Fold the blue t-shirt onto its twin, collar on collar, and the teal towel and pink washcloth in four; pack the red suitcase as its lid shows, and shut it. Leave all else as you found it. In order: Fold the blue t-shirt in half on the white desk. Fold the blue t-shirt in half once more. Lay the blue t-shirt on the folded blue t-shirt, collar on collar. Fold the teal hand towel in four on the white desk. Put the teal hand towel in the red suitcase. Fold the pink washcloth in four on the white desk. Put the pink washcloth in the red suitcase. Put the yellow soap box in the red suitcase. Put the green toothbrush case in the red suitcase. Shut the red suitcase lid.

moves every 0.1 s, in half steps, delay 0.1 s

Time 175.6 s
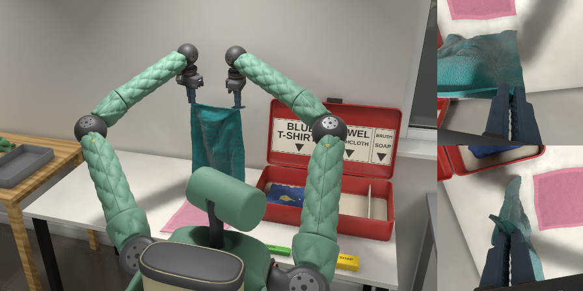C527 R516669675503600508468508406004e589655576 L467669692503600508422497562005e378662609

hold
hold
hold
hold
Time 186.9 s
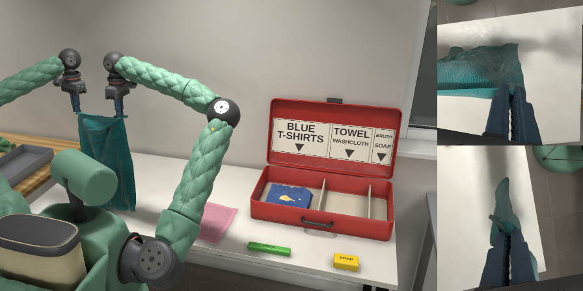C527 R396670659498600493469493405004e501645596 L347670675498600493422502562005e247659618

R514522538503500500500 L516522539
R516524539 L516524539
R517524538 L516522539503500500500
R517524538 L516524539
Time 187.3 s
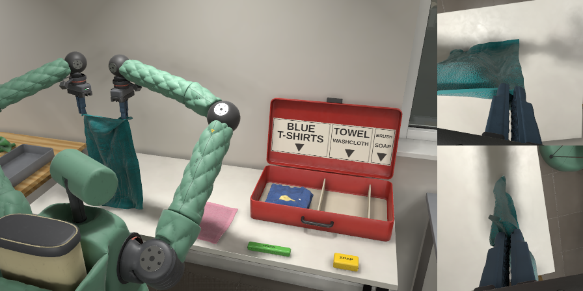C527 R399676668498600494469494405004e501650599 L350676684498600494422502562005e250660622

R515524536501500498500e489522522 L514524538e522504524
R514524538e489520522 L514524538503500500500e522502524
R514524538503500500500e489522522 L515524536e524504525
R516526539503500500500 L514524538503500500500e524508528
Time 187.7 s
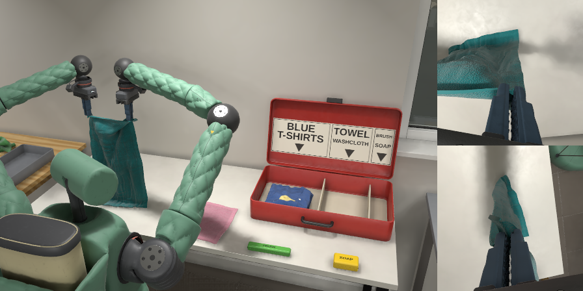C527 R402681676498600495468495405004e500653602 L352681693498600495422502562005e254660625

R517526538503500500500 L514526538503500500500e522510527
R515526536503500500500 L514526538503500500500e522508527
R515526536 L515526536503500500500
R515526536501500498500 L515524536503500500500
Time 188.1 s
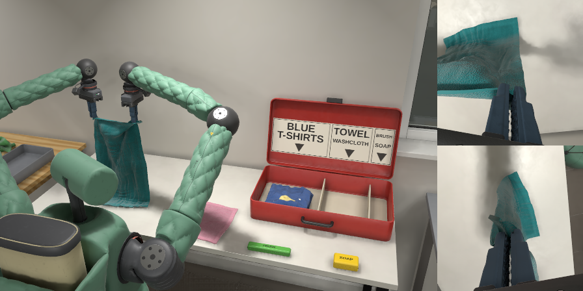C527 R404688685498600497468496405004e500657605 L355688701499600497422501562005e257661629

R515526536504500498500 L515524536503500500500
R515528536 L514526538503500500500
R515526536 L514526538503500500500e527508528
R517526538503500500500 L514526538e528508526
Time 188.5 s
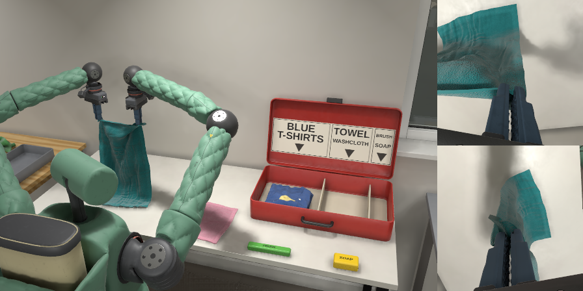C527 R407694693499600498468498405004e499661608 L358694710499600498422501562005e261662633

R514526535 L515526536503500500500e528510526
R514528535 L514528535e528512529
R514528535 L514528535503500500500e528512529
R513526532503500500500 L512526534503500500500
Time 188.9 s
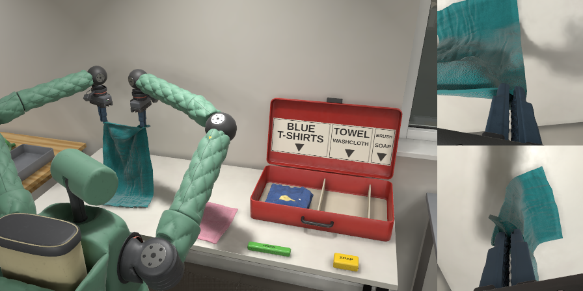C527 R410700701499600499468499405004e497665611 L361700718500600499421501562005e265663637

R510516520 L508514519
hold
hold
hold
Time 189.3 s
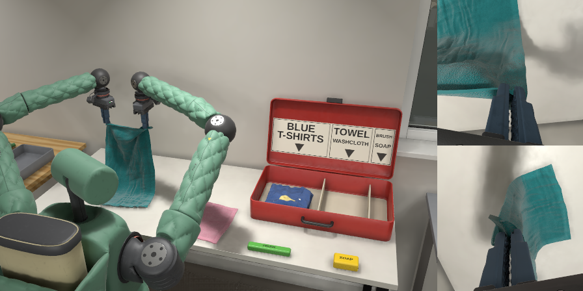C527 R411702704500600500468500405004e497666612 L362702721500600500422500562005e266664638

hold
hold
R503500500 L503500500
L501498498
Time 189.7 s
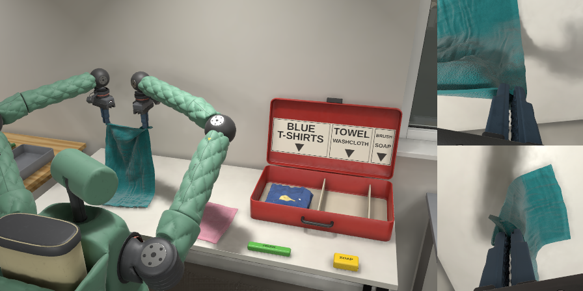C527 R411703704499600500468500405004e497667612 L362703721500600500422500562005e267664639

hold
R501496496
hold
hold
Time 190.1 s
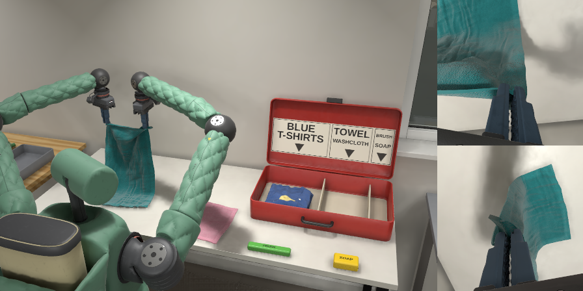C527 R411703704499600500468500405004e497667612 L362702721500600500422500562005e266664639

R508510513e481514516 L506510512
R512524527e477522520 L511524528
R515532536 L512532537
R514532535 L514530535
